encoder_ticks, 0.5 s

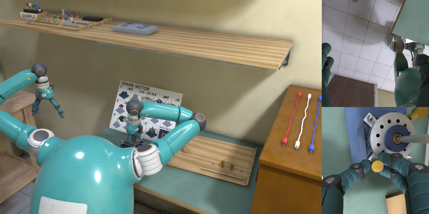R joints 108 59 -41 143 -80 104 -55, 341 -92 982, 27 14 -95, 93 -29 22, 9, tips 0 -14 146, 12 12 147, -12 12 146. L joints 127 109 -57 122 -52 115 -37, 319 342 1095, 0 0 -100, 0 -100 0, 126, tips 0 75 145, 12 -74 147, -12 -74 147. Torso joints 379. Camera -834 -500 1815, 86 20 -46, 22 -98 0
3281,2715,1583,3676,1135,3227,1421,9,0,-14,146,12,12,147,-12,12,146,3490,3289,1403,3434,1462,3354,1622,126,0,75,145,12,-74,147,-12,-74,147,379

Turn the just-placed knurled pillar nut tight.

3333,2748,1529,3674,1143,3178,2160,0,0,-3,141,12,5,144,-12,4,143,3494,3288,1406,3432,1464,3359,1624,126,0,75,145,12,-74,147,-12,-74,147,377
